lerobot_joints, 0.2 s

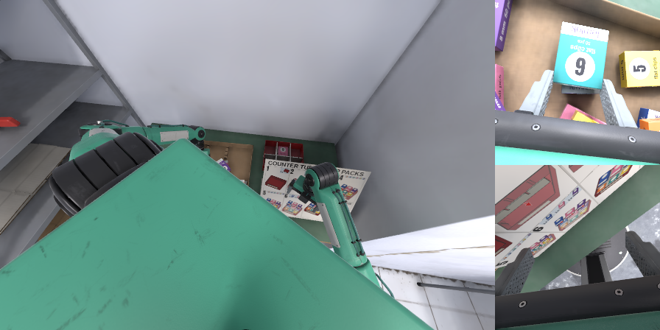R joints 24 5 -52 106 24 -115 60, 424 24 1010, 0 0 -100, 0 -100 0, 110. L joints -6 64 -28 81 89 -83 -144, 282 528 869, -44 -37 -82, -65 76 1, 56. Torso joints 883. Base. Camera 106 47 1658, 40 33 -85, 64 -77 0
{"right_j1.pos": 23.6, "right_j2.pos": 5.3, "right_j3.pos": -52.4, "right_j4.pos": 105.8, "right_j5.pos": 23.9, "right_j6.pos": -114.8, "right_j7.pos": 59.8, "right_grip.pos": 100, "left_j1.pos": -5.6, "left_j2.pos": 63.9, "left_j3.pos": -27.5, "left_j4.pos": 80.6, "left_j5.pos": 88.5, "left_j6.pos": -83.0, "left_j7.pos": -144.1, "left_grip.pos": 51, "t1.pos": 882.5, "forward.pos": 0.0, "left.pos": 0.0, "turn_left.pos": 0.0}

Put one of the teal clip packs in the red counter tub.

{"right_j1.pos": 23.6, "right_j2.pos": 5.3, "right_j3.pos": -52.4, "right_j4.pos": 105.8, "right_j5.pos": 23.9, "right_j6.pos": -114.8, "right_j7.pos": 59.8, "right_grip.pos": 100, "left_j1.pos": -6.1, "left_j2.pos": 64.6, "left_j3.pos": -27.2, "left_j4.pos": 81.6, "left_j5.pos": 88.9, "left_j6.pos": -82.9, "left_j7.pos": -143.6, "left_grip.pos": 42, "t1.pos": 882.7, "forward.pos": 0.0, "left.pos": 0.1, "turn_left.pos": 0.0}
